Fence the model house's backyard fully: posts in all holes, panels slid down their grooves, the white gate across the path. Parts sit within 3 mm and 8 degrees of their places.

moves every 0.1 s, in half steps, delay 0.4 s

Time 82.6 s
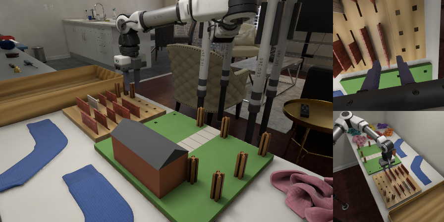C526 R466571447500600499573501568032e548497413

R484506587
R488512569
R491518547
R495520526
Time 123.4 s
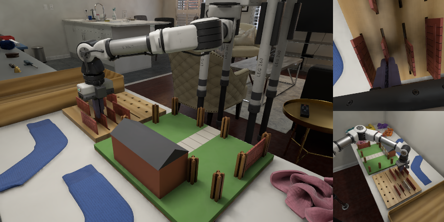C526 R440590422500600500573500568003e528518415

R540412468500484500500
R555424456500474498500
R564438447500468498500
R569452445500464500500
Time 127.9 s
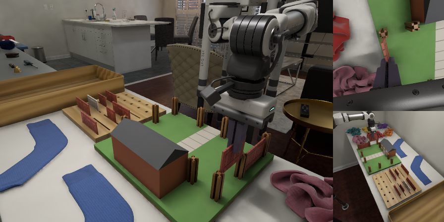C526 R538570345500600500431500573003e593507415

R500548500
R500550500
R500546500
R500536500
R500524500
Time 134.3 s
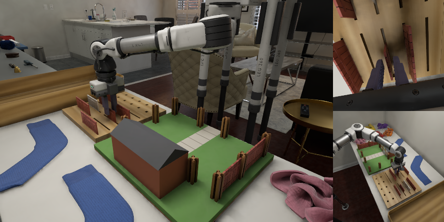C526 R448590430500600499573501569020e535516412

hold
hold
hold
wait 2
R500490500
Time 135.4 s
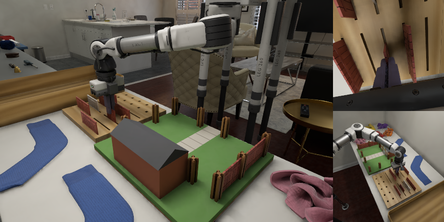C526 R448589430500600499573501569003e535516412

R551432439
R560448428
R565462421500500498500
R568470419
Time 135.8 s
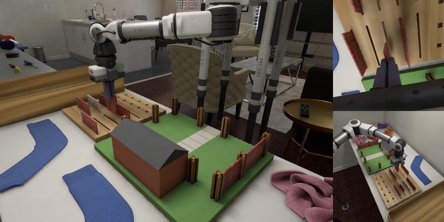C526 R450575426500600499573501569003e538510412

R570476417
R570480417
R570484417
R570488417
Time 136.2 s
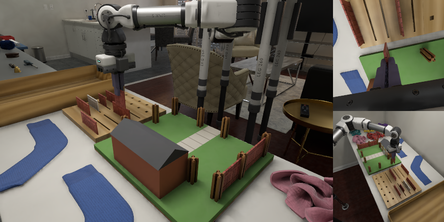C526 R463564411500600500573500569003e552505410

R572492418
R572494418
R570494417
R570492415
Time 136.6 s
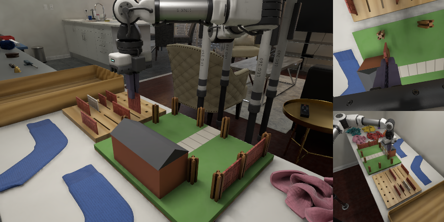C526 R476560396500600500573500569003e565503410

R570492415
R572492416
R572494418
R570498415
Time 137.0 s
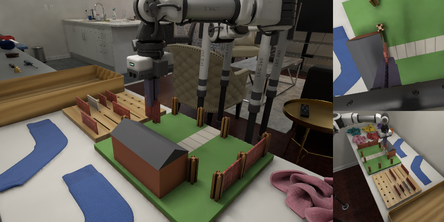C526 R493558377500600500573500568003e575504411

R568506419
R565514423
R553524438
R537532454
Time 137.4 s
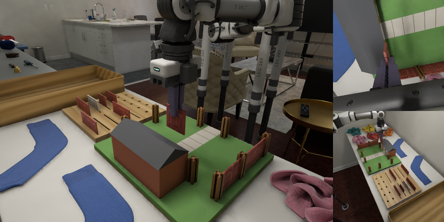C526 R508557360500600500573500568003e581505412

R521536472
R510530487
R502518496
hold
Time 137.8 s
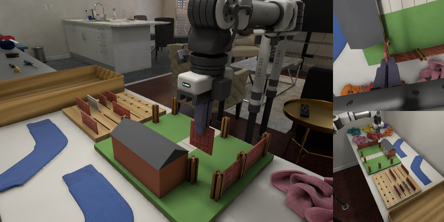C526 R521560345500600500573500569003e581507412

hold
hold
R500502502
R500504502
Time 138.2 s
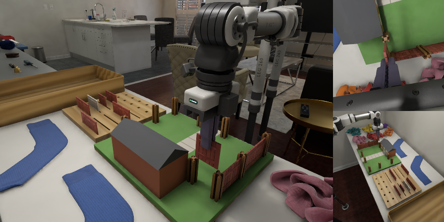C526 R523566343500600500573500568003e581510411

R500508502
R500510500
R500512500
R500510500
R500510500
R500510500
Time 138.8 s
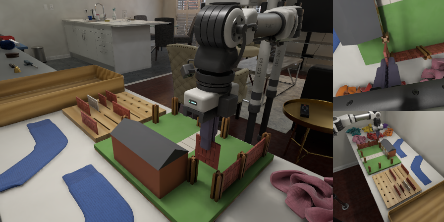C526 R523567343500600500573500569003e581511411

R500508500
R500504500
hold
hold
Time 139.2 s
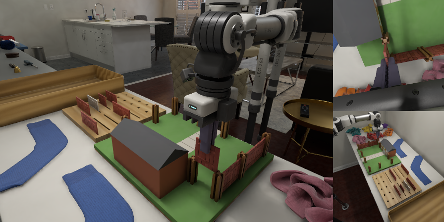C526 R523569343500600500573500569003e582512411

R500512500
R500528500
R500542500
R500550500
R500550500
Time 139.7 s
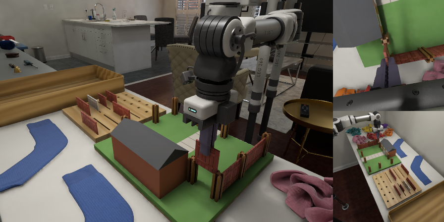C526 R523570343500600500573500569003e582513411

R500548500
R498536500
R498522500
R500510500
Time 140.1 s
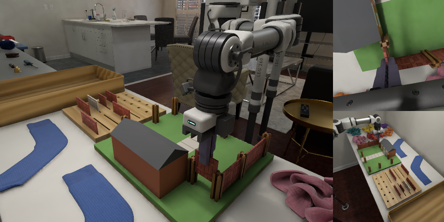C526 R523578343500600500573500569003e582516411

hold
hold
R500500500500500500517
hold
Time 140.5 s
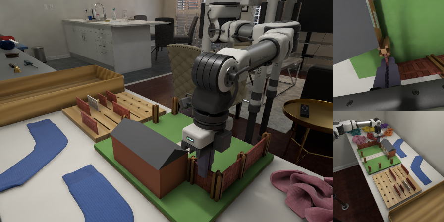C526 R523585343500600500573500569003e582520411

hold
hold
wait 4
R500498500
R500484500
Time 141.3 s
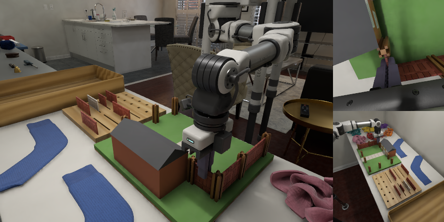C526 R523586343500600500573500569003e582520411

R500466500
R497438506
R490420515
R473418539
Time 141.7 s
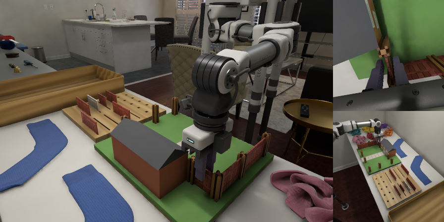C526 R523586343500600500573500569020e582520411

R457432562
R443454578
R438472586
R437486592
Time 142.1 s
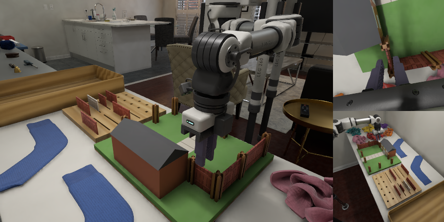C526 R522574344500600500573500568020e582515411

R437496592
R435504591
R435508591
R435512591e473506493
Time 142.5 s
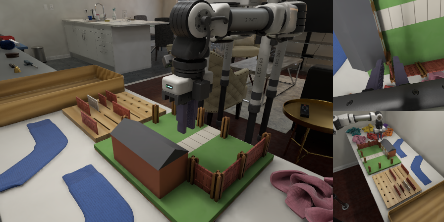C526 R511564359500600500573500569020e584508412

R437514592
R435516591
R438518590
R438520590
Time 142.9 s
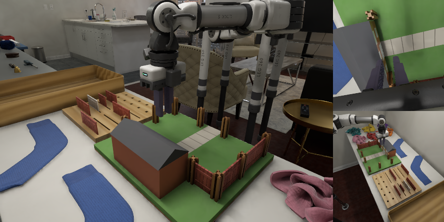C526 R497564378501600499573500569020e581506412

R438520590
R436518589
R438518590
R438518590
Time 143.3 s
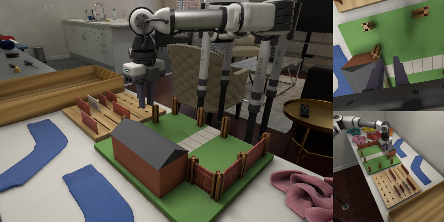C526 R484567397501600499573500569020e573507410

R438520590
R440520586
R445520578
R455522563
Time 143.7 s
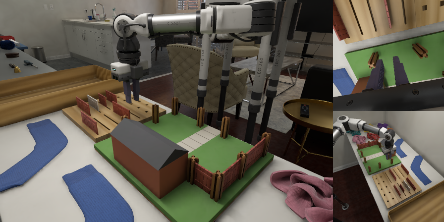C526 R471571415501600499573500569020e560508409

R466526549
R481526528
R491520511
R498512502
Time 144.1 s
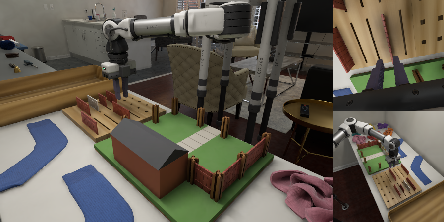C526 R458575433501600499573500569020e544509411

R500504500
hold
hold
R500512500
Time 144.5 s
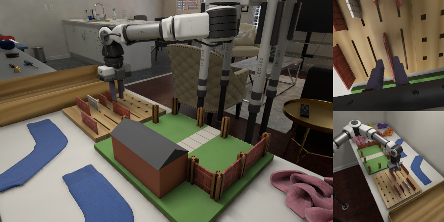C526 R453580440501600499573500569020e538511412

R500524500
R500536500
R500538500
R500532500
R500522500
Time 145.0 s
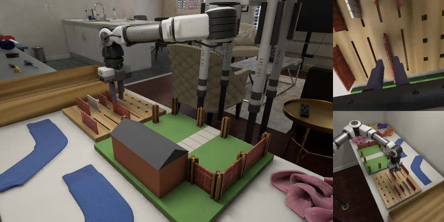C526 R453582440500600499573500569020e537512412

hold
hold
R500500498500500500480
hold
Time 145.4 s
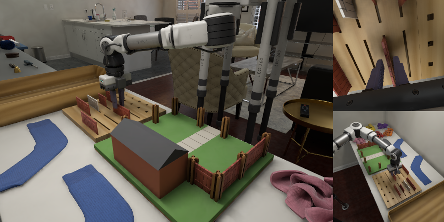C526 R453589440500600499573500569020e537515412

R500500500
hold
hold
hold
R500496500
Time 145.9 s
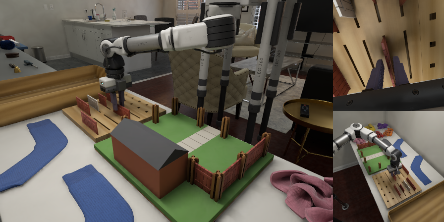C526 R453590440501600499573500569020e537516412

R500482500
R502464498
R511436495e516474498
R523418489
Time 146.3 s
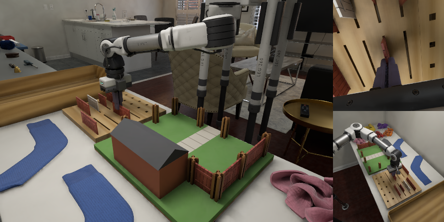C526 R453590440501600499573500569003e537516412

R547416475
R573430464
R590446456
R598460453
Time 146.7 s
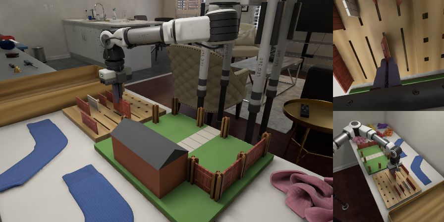C526 R454580439500600499573500569003e538513412

R602474451
R602482451
R602488449
R604492449
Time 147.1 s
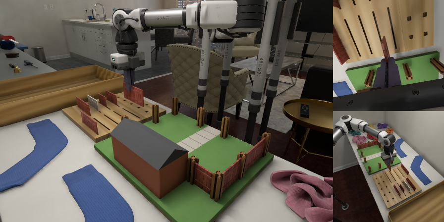C526 R470567432500600499573500569003e554505410

R604494449
R604496449
R602498449
R602498449
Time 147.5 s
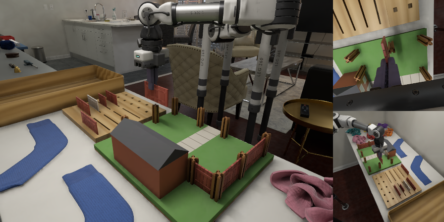C526 R491563421500600500573500569003e578503412

R604498449
R604498449
R604498449e575518553
R602498449
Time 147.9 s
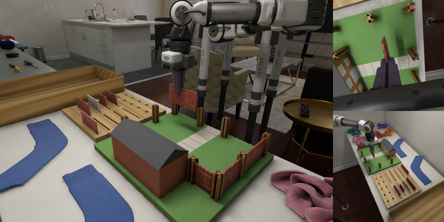C526 R513562411500600500573500568003e600505419

R600500451
R594500452
R577508460
R560516471
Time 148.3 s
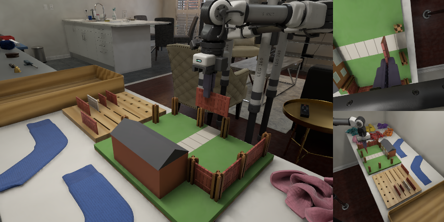C526 R535562401500600500573500568003e618507430

R536520482
R517518492
R504512498
hold
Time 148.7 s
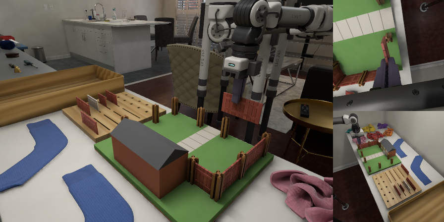C526 R553563392500600501573500568003e629510439

hold
hold
R498502500
R498506500
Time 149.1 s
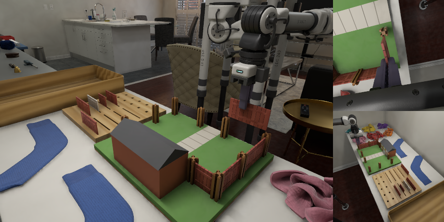C526 R557566390500600500573499569003e631512442

R498508500
R498510500
R500510500
R500510500
R500510500
R500510502
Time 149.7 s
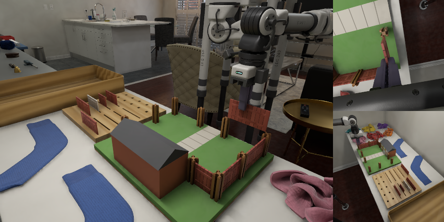C526 R557567390500600500573499569003e631513441

R500508502
R500504500
hold
hold
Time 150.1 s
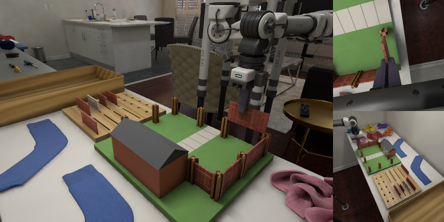C526 R557569390500600500573499569003e631514441

R500514500
R500528500
R500542500
R500548500
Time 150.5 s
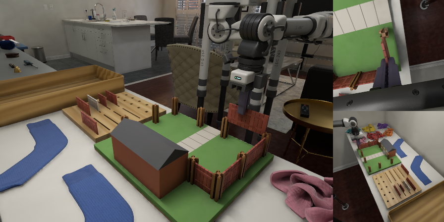C526 R557570390500600500573499569003e631514441

R500550500
R500546500
R500536500
R500524500
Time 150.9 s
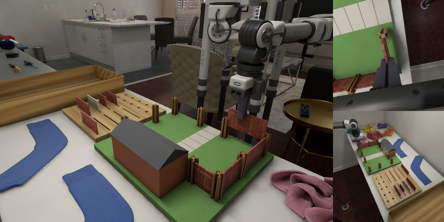C526 R557575390501600500573499569003e631517441

hold
R500504500
hold
hold
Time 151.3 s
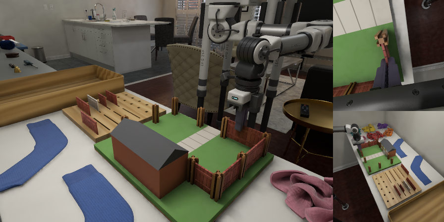C526 R557584390501600501573499569003e631521441

R500500500
hold
hold
hold
R500500500500500500517
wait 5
R500494500
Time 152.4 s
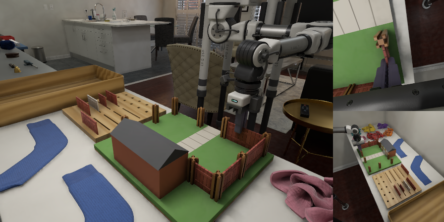C526 R557586390501600500573499569003e631522441

R500478500
R496460502
R486444502
R463444508
